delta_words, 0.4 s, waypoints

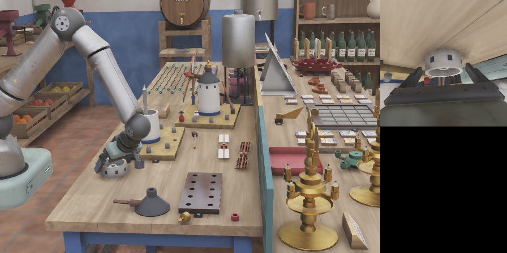R -268 616 1537, -45 73 51, -75 0 -66, 110. Base. Camera 647, -1 31 95, 100 3 0

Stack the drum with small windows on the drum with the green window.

R left 2 down 8 away 2 tipaway 0 B500500500
